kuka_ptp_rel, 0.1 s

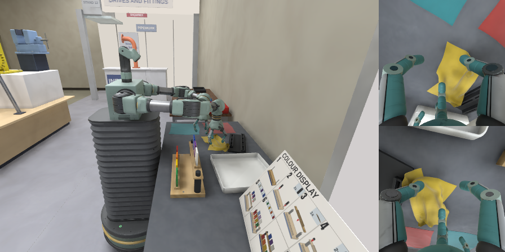R joints 90 20 -101 74 -116 94 45, 589 -105 77, 2 1 -100, -94 33 -1, 79, tips 0 -48 147, 41 24 147, -41 24 146. L joints 81 20 -86 88 -134 111 86, 531 72 76, 0 0 -100, 57 82 0, 79, tips 0 48 147, 41 -24 147, -41 -23 147. Torso joints 341. Base. Camera 314 -1198 617, 8 93 -37, 100 -8 1

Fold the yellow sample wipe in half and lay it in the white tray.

R: PTP_REL {A1 -0.06, A2 0.28, A3 0.16, A4 0.28, A5 0.16, A6 -0.19, A7 -0.36}
R: GRIP(79.7)
L: PTP_REL {A1 0.02, A2 -0.03, A3 0.00, A4 0.05, A5 0.00, A6 0.03, A7 0.07}
L: GRIP(80.0)
